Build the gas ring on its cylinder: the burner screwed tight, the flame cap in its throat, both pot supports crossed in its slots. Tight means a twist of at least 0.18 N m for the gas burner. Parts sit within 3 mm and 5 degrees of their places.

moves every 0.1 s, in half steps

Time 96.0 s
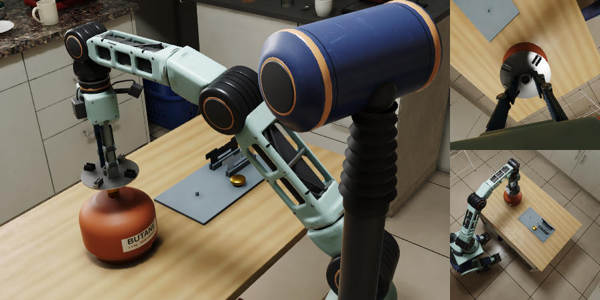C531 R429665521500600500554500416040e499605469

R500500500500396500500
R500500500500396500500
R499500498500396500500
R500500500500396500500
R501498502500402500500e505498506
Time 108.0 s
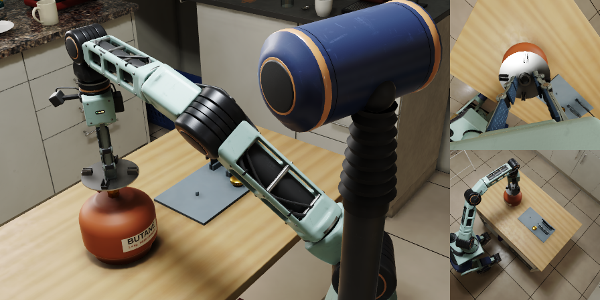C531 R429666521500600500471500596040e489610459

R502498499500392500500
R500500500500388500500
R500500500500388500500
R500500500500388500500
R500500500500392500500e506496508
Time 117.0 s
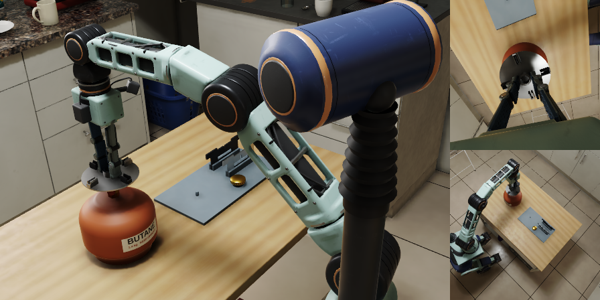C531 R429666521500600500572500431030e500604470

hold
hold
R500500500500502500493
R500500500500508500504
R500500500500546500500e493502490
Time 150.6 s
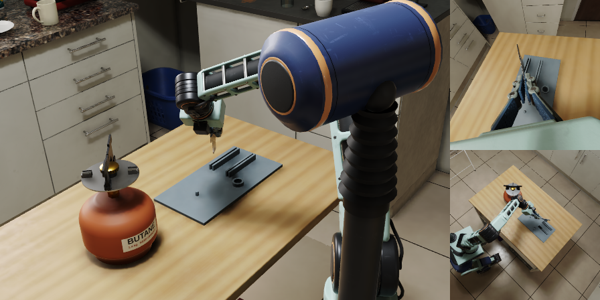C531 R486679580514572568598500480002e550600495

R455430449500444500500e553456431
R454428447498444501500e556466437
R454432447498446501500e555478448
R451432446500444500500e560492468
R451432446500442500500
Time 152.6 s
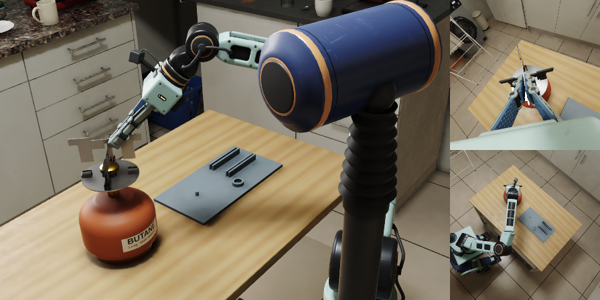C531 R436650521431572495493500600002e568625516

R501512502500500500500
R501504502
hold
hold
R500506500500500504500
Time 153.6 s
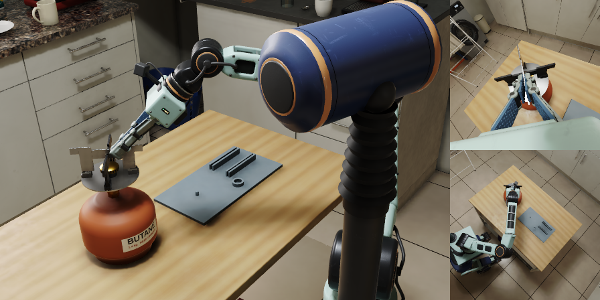C531 R436656521428569494492500600002e571629518

R503508501
R503504501
R500502500500500496500
R497502499501500493500
R497502499501500493500
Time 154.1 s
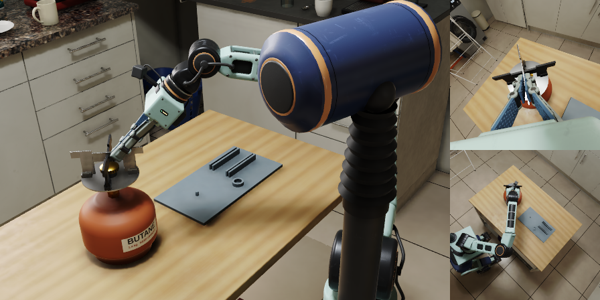C531 R436658521430571494492500600002e570628517

hold
hold
R500504500
R500508500
R500508500
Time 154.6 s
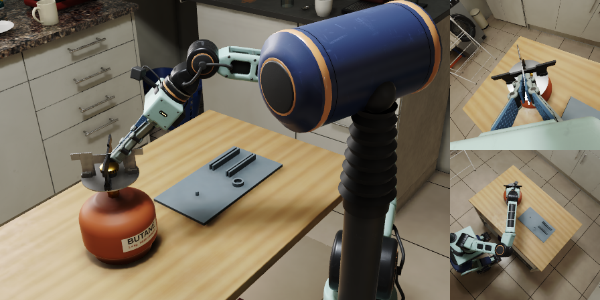C531 R436659521431572495493500600002e569628517

R500504500500500500518
hold
R500500500500500500500
hold
R500500500
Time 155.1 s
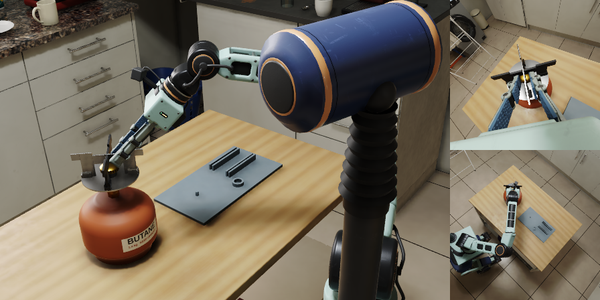C531 R436659521431572495493500600024e570628518

hold
hold
hold
R509478500
R519454502
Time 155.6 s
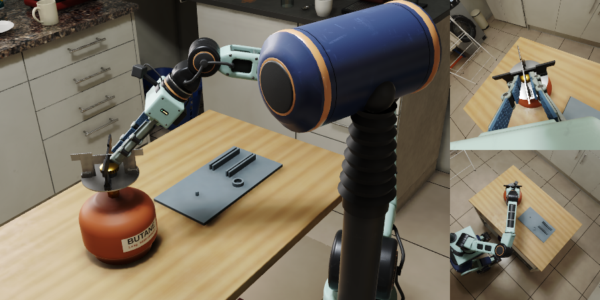C531 R437656521431572495493500600024e570628517

R532436502
R539432503
R546432502
R549434505500500500540
R544444503500500500540
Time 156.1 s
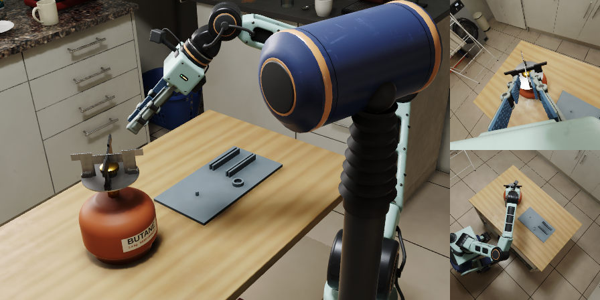C531 R449638522430572495493500600031e576624513

R535456503499500498540
R519476502499500498534
hold
hold
hold
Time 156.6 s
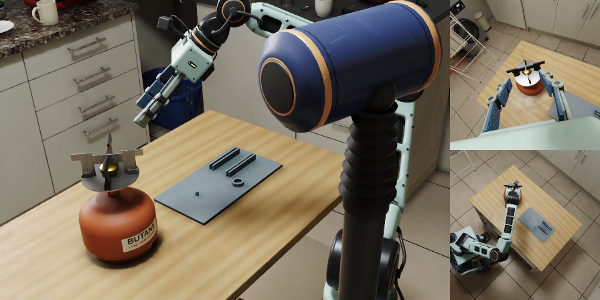C531 R453633522431572495493500600070e578623512

hold
hold
hold
hold
hold
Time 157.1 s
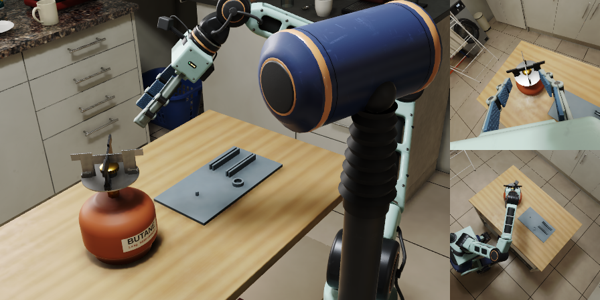C531 R453633522431572495493500600070e578623512

done
